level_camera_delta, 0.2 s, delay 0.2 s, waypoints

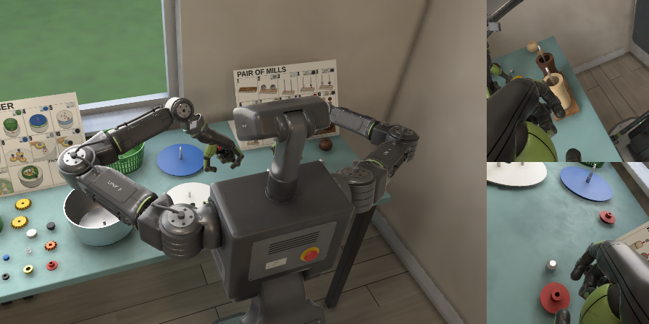R 220 1031 1155, -4 96 -28, -99 1 17, 23, tips 17 21 107, 16 74 108, 6 44 74, -10 41 65, -22 39 59. L -3 861 901, 12 92 -36, -95 0 -32, 24, tips 17 -19 107, 17 -74 108, 7 -44 74, -10 -41 66, -21 -39 60. Base. Camera 1079, 4 67 74, 100 -6 0

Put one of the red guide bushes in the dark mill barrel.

R500503501501500500495t500502500i500495500m500499500r500500499l500500500 L500500500500499500500t500499500i500500500m500500500r500500499l500500500 B500501500
